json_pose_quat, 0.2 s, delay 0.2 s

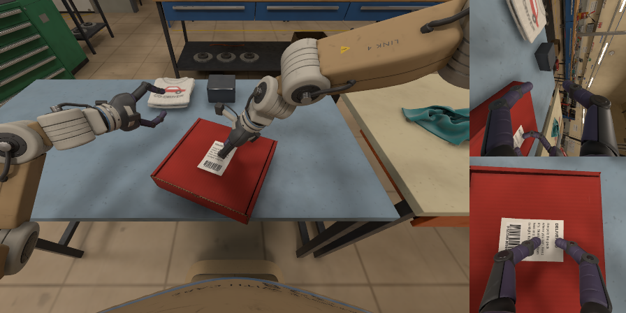R 449 32 80, 21 46 -86, 92 -40 1, 23, tips 0 -19 146, 0 20 146. L 552 218 164, 83 -44 -34, 31 -14 94, 49, tips 0 33 146, 0 -33 146. Base. Head 0 52. Camera 103 1 485, 61 0 -79, 0 -100 0
{"right": {"position": [0.449, 0.032, 0.080], "rotation": [0.139, -0.808, -0.528, -0.221], "gripper": 0.023, "thumb": [0.000, -0.019, 0.146], "index": [0.000, 0.020, 0.146]}, "left": {"position": [0.552, 0.218, 0.164], "rotation": [0.496, 0.697, 0.429, 0.289], "gripper": 0.049, "thumb": [0.000, 0.033, 0.146], "index": [0.000, -0.033, 0.146]}, "base": [0.000, 0.000, 0.000], "head": [-0.001, 0.907]}

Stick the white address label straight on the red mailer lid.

{"right": {"position": [0.438, 0.037, 0.092], "rotation": [0.140, -0.809, -0.529, -0.215], "gripper": 0.011, "thumb": [0.000, -0.014, 0.146], "index": [0.000, 0.012, 0.147]}, "left": {"gripper": 0.050}}
